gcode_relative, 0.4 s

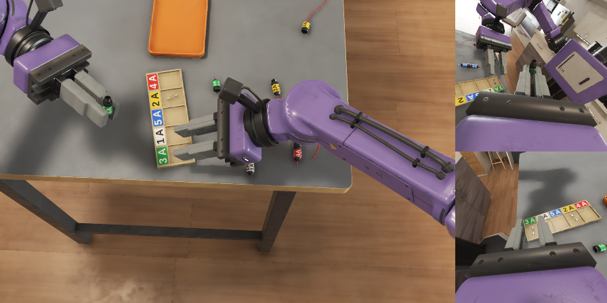R 499 -135 51, 10 86 -50, 99 -11 0, 28. L 513 -35 158, -71 -69 -11, -67 62 41, 11. Camera 200 -170 769, 36 -4 -93, -11 -99 0

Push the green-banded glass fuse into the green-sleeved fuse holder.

T1 G91 G1 X-0.8 Y0.1 Z-7.2 A0.0 B0.0 C0.0 S9.5
T2 G91 G1 X0.0 Y0.0 Z0.0 A0.0 B0.0 C0.0 S0.0
